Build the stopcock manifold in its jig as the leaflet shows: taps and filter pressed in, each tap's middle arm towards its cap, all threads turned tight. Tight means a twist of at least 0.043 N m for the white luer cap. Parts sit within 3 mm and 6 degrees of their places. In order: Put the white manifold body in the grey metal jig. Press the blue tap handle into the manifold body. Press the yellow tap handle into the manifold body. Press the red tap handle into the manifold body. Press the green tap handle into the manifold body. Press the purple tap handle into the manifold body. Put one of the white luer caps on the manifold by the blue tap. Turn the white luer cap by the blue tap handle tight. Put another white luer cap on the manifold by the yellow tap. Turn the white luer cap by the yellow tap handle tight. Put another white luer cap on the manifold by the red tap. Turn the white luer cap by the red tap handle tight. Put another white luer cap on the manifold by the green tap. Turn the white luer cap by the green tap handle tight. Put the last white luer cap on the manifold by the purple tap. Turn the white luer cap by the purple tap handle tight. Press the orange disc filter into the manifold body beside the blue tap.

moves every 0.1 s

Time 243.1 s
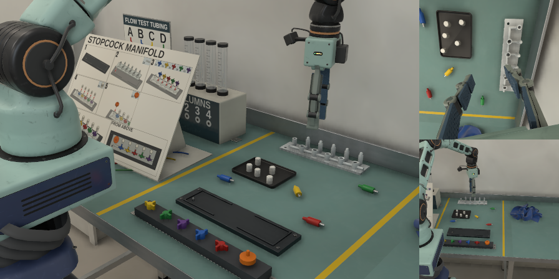C524 R558596509500600499545501589063e478491485

R524523535501519499500
R518529526501518499500
R510528514501514499500
R505522505501509499500e504517507
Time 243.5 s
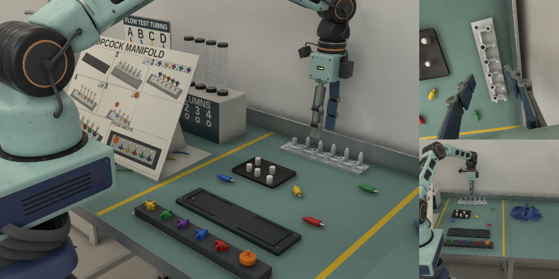C524 R564607518499600500565501576061e486508491

R502511500
hold
hold
R500500499500500500500
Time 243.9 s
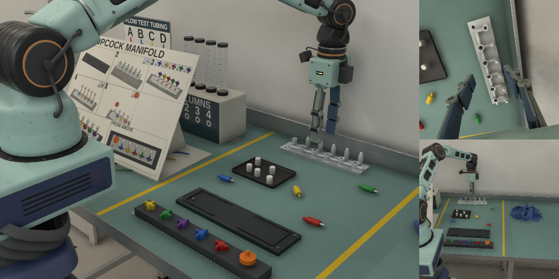C524 R564609518500600500566500575061e486510492

hold
hold
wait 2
R502509501
R503518502
